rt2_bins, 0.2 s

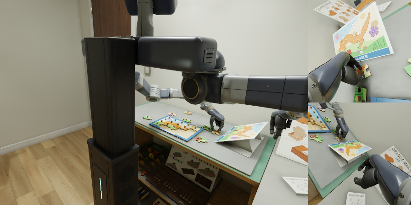R 403 -411 189, 3 2 -100, 91 42 4, 12, tips 15 28 125, 15 66 126, 6 44 74, -10 40 66, -21 39 60. L 567 -118 34, 1 -4 -100, -34 94 -4, 5, tips 15 -32 124, 15 -60 126, 7 -44 74, -10 -40 66, -21 -39 60. Base. Camera -398 -443 518, 71 63 -32, 68 -74 4

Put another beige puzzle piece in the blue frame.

0 128 128 128 128 128 128 224 128 128 128 128 128 128 128 128 128 128 128 128 128 128 128 128 128 128 128 128 128 255 129 126 128 129 131 128 128 128 128 128 128 128 128 128 128 128 128 128
